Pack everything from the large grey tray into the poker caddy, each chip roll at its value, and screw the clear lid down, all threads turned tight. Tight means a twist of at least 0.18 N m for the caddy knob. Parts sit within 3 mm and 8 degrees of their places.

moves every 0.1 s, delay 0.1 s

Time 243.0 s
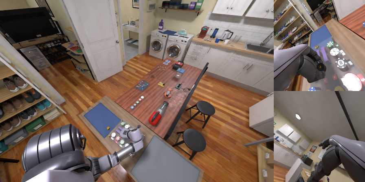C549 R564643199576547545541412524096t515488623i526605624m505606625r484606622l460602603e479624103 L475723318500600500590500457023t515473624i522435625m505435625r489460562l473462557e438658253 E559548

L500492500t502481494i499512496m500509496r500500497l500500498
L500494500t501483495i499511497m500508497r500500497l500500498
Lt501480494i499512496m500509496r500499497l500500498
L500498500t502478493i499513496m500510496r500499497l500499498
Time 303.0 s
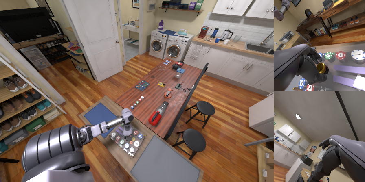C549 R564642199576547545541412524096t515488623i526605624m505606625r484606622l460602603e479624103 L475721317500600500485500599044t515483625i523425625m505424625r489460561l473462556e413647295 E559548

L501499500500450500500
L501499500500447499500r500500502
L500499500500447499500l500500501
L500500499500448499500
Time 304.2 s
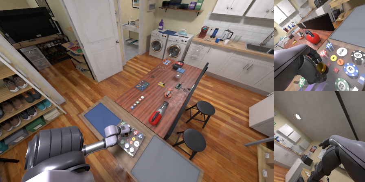C549 R564642199576547545541412524096t515488623i526605624m505606625r484606622l460602603e479624104 L475721318500600498426499432043t516482625i523425625m505424625r489460566l473463560e398644254 E559548

L501500500501447500500
L501500500501446500500
L501499500501448501500
L500499500501453501500
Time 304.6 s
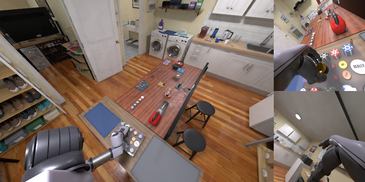C549 R564642199576547545541412524096t515488623i526605624m505606625r484606622l460602603e479624104 L475721317501600499499499400043t516482625i523425625m505424625r489460566l473463560e414650243 E559548

L500499501501462501500
L500500500501477501500
L500500500500491501500
hold
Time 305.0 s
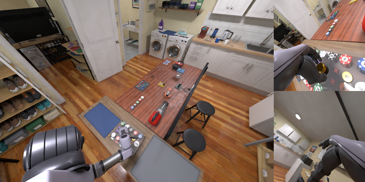C549 R564642199576547545541412524096t515488623i526605624m505606625r484606622l460602603e479624103 L475721318500600500535500406043t516482625i523425625m505424625r489460566l473463560e422653243 E559548

hold
Lt499498500i500501500m500502500
Lt499494500i500504500m500505500
Lm500505500
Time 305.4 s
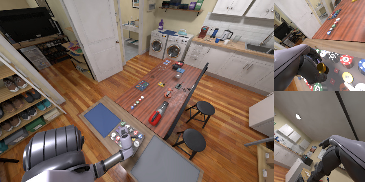C549 R564642199576547545541412524096t515488623i526605624m505606625r484606622l460602603e479624103 L475720318500600500535500406039t515480625i523426625m505426625r489460566l473463560e423653243 E559548

Lt500495500i500504500m500505500
Lt500499500i500504500m500505500
Li500504500m500505500
Li500504500m500505500
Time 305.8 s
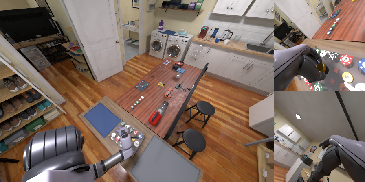C549 R564642199576547545541412524096t515488623i526605624m505606625r484606622l460602603e479624103 L475720318500600500535500406031t515477625i522431625m505432625r489460566l473463560e423653243 E559548

Li500504500m500505500
Li500504500m500500499
Lt501492499i500502500m500503499
Lt502480495i500507498m500508497r500499498l500500498
Lt503470491i499512496m500514495r500500497
L500500500500503500500t502477493i499510497m500511496r500500497l500500497
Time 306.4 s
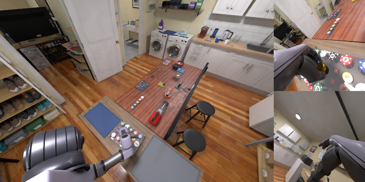C549 R564642199576547545541412524096t515488623i526605624m505606625r484606622l460602603e479624103 L475720318500600500535500406026t515475625i522434625m505435625r489460565l473463559e423653243 E559548

L500500500500516500500r500500497
L500500500500532500500r500500497l500500498
L500500500500545500500r500500497l500500498
L501500500500551499500t502475492i499512496m500512495r500500497l500500498
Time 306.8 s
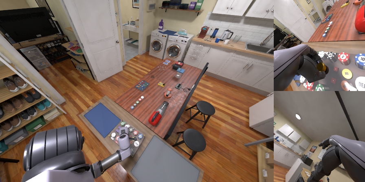C549 R564643199576547545541412524096t515488623i526605624m505606625r484606622l460602603e479624103 L475721318500600500506500400025t515475624i522434625m505435625r489460561l473463556e414650243 E559548

L500500500500554499500t503472490i499513495m500514494r500499497l500500498
L500500500500556499500t503469489i499514495m500515493r500499497l500499498
L500500500500556499500l500499498
L500500500499556499500r500499498l500499498
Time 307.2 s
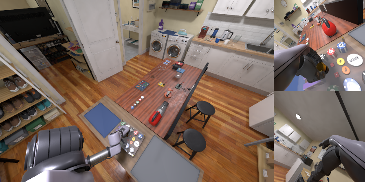C549 R564643199576547545541412524096t515488623i526605624m505606625r484606622l460602603e479624103 L475721317499600500435500424025t514474624i522434625m505435625r488459557l473462553e397644254 E559548

L501500500499555500500
L501500499499554500500
L501499499499543499500t504470489m500514494r500499500l500499499
L501499499499529499500
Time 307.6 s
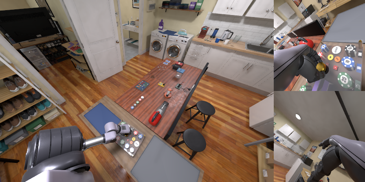C549 R564643199576547545541412524096t515488623i526605624m505606625r484606622l460602603e479624103 L475721318499600501401499488024t514474624i522434625m505436624r488458556l473461552e389638278 E559548

L501499499499521499500
L501499498499518500500
L500499498499518500500
L500499498499517500500
